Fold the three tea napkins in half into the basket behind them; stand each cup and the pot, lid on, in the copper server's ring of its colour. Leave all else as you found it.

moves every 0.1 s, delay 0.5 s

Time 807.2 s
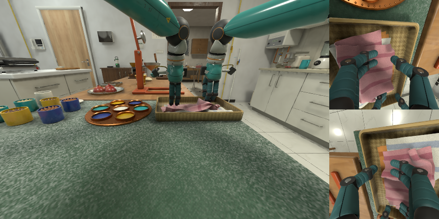C522 R545537371500597526500526403027t500477646i512522647m488521647e592470298 L508537365500597526500474597028t500523645i512478647m488478646e454457304 E500522

hold
hold
hold
R502500500 Li500499500
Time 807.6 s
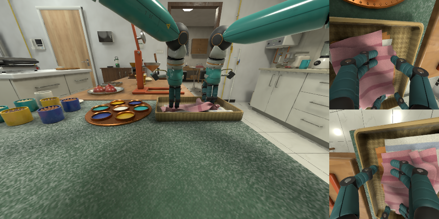C522 R545539371500597526500526403027t500477645i512522647m488521647e591471298 L508538365500597526500474597028t500523645i512478647m488478646e454458304 E500522

R503500501
R504500501
R506500501
R507500501
R507500501
R507500501
R508500501
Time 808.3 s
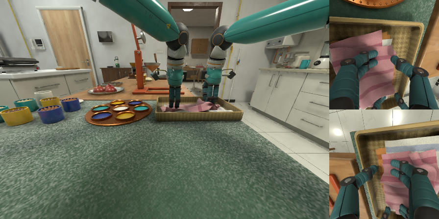C522 R546539371500597526500526403027t500477645i512522647m488521647e592471298 L508538365500597526500474597028t500523645i512478646m488478646e454458304 E500522

R508500501
R506501501
R505501501
R503500501
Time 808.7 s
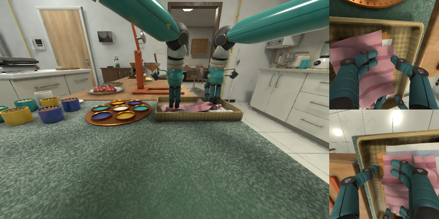C522 R549539372500597526500526403027t500477645i512522647m488521647e594471297 L508538365500597526500474597028t500523645i512478646m488478646e454458304 E500522

R502500500
R501500500
hold
hold
